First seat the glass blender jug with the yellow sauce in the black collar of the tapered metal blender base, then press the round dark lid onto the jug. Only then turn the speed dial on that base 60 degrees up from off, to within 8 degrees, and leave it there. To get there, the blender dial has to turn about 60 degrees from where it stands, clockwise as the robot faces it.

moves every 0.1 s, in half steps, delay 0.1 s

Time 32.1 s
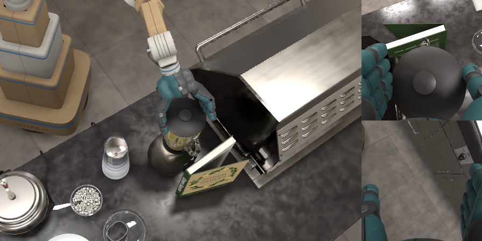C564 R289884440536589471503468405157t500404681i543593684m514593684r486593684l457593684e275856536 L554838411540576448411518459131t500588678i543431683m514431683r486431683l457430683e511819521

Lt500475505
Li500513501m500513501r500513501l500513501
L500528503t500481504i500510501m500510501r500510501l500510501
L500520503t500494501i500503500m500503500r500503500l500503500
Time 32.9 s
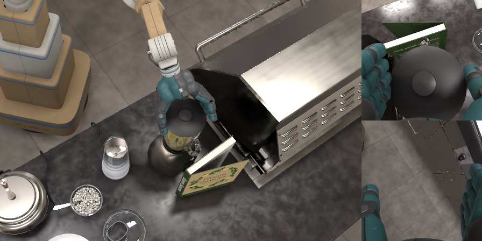C564 R290884440536589471503468405157t500404681i543593684m514593684r486593684l457593684e275857536 L554839411539577450411519459136t500590677i543428682m514428682r486428682l457428682e510819520

L496488507t500504501i500494500m500494500r500494500l500493500
Lt500505503i500487501m500487501r500487501l500484500
Lt500502504i500492501m500492501r500492501l500488501
Lt500501503i500494501m500494501r500494501l500493501
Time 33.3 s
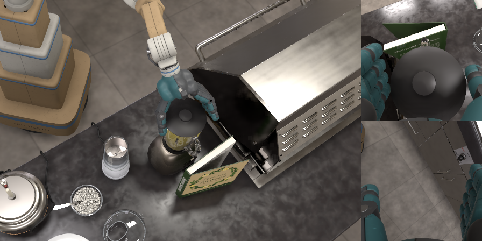C564 R290884440536589471503468405157t500404681i543593684m514593684r486593684l457593684e274857536 L554838411540577450411520459150t500595678i543419683m514419683r486419683l457419683e511818521

L499494504t500498501i500496500m500496500r500496500l500495500
L499482504t500496501i500496500m500496500r500496500l500496500
L497470506
L497462508t500497500
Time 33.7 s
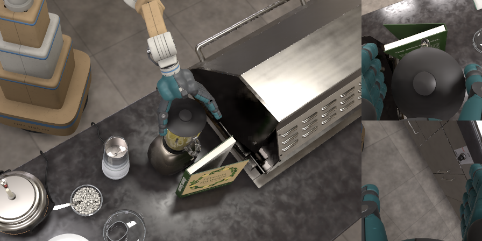C564 R290884440536589471503468405157t500404681i543593684m514593684r486593684l457593684e274857536 L554837411540577449411520459154t500593680i543413683m514413683r486413683l457413683e511818521

L494462511t500498500
L493462513
L493466513
L494478511
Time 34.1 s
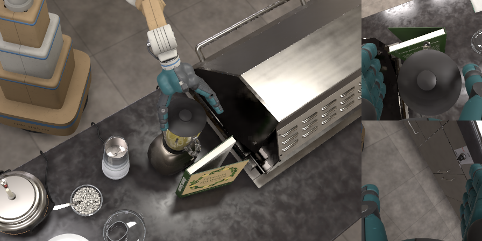C564 R290884440536589471503468405157t500404681i543593684m514593684r486593684l457593684e274857536 L554829412540577450411520459152t500591680i543412683m514412683r486412683l457412683e511815520

L496490507
hold
L499496504
L497496508t500497500i500503500m500503500r500503500l500503500
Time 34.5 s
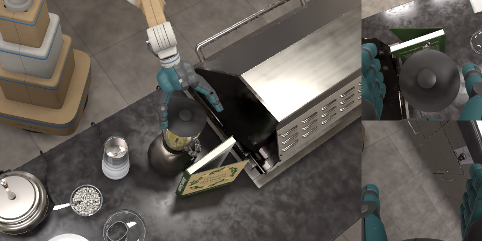C564 R290884440536589471503468405157t500404681i543593684m514593684r486593684l457593684e274857536 L553828413540577450411520459152t500590680i543412683m514412683r486412683l457412683e511814520

L485496530501494504500t500491500i500509500m500509500r500509500l500509500
L472500554503490508500t500488500i500512500m500512500r500512500l500512500
L461508576503486511500t500488500i500512500m500512500r500512500l500512500
L458520591507482513500t500489500i500512500m500512500r500512500l500512500
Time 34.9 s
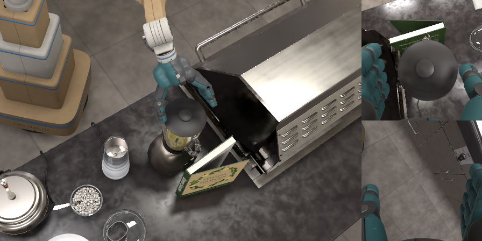C564 R290884440536589471503468405157t500404681i543593684m514593684r486593684l457593684e274857536 L549829419539579453412517455135t500582681i543422684m514422684r486422684l457422684e514813525

L459540589510482513500t500489500i500512500m500512500r500512500l500512500
R499498501 L466556579513484510500t500489500i500512500m500512500r500512500l500512500
L473576567514486506500t500489500i500512500m500512500r500512500l500512500
L479586555514488503500t500489500i500512500m500512500r500512500l500512500
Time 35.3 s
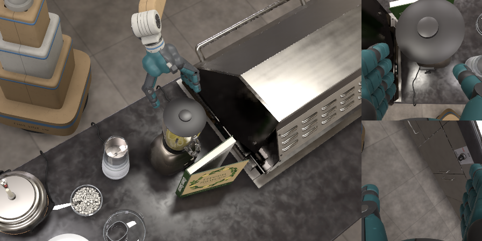C564 R290884440536589471503468405157t500404681i543593684m514593684r486593684l457593684e274857536 L541839437540584463418515445110t500571681i543435683m514435683r486435683l457435683e522809539

L485596547513492501500t500489500i500512500m500512500r500512500l500512500
L487598541511496503500t500489500i500505500m500505500r500505500l500505500
L489598537t500490500i500505500m500505500r500505500l500505500
L489600534503502503500t500496500
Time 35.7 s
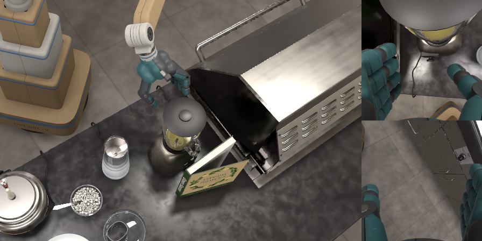C564 R290884440536589471503468405157t500404681i543593684m514593684r486593684l457593684e275857536 L538861445540587472420519442088t500560681i543446684m514446684r486446684l457446684e523815545

L489600528497506506500t500499500i500502500m500502500r500502500l500502500
L489598523494510509500t500499500
L490600521490514510500t500491499i500503500m500503500r500503500l500503500
L489600517487516513500t500498500i500501500m500501500r500501500l500501500
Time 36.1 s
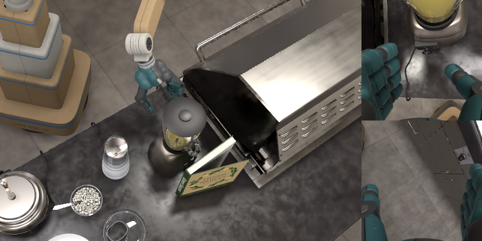C564 R290884440536589471503468405157t500404681i543593684m514593684r486593684l457593684e275857536 L536884449535588469417514446083t500557681i543448684m514448684r486448684l457448684e524823552

L490594516487516513500t500496500i500502500m500502500r500502500l500502500
L492584514487516510500t500501500i500499500m500499500r500499500l500499500
L492564511489512509500
L493542510492508506500
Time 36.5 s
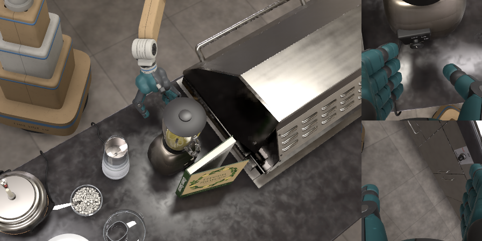C564 R290884440536589471503468405157t500404681i543593684m514593684r486593684l457593684e275857536 L534905451524587458410503456078t500553680i543450684m514450684r486450684l457450684e524832561

L494518506
hold
hold
hold
hold
